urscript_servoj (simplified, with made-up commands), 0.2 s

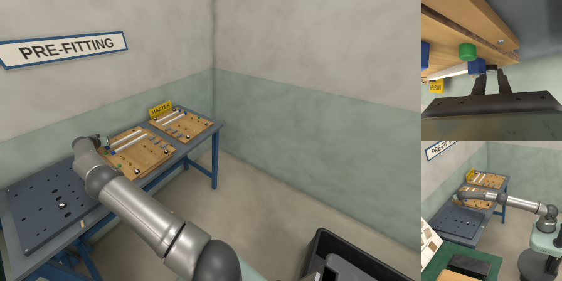R joints -12 74 -32 37 -13 31 57, 913 -77 18, 67 -47 -58, 56 83 -1, 22. Torso joints 407. Base. Camera -17 84 609, 49 -60 -63, -78 -63 0
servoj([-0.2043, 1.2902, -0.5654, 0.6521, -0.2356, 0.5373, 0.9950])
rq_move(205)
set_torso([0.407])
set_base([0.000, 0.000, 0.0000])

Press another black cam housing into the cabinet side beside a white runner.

servoj([-0.1860, 1.2976, -0.5307, 0.6302, -0.2206, 0.5702, 0.9604])
rq_move(255)
set_torso([0.406])
set_base([0.000, 0.000, 0.0002])
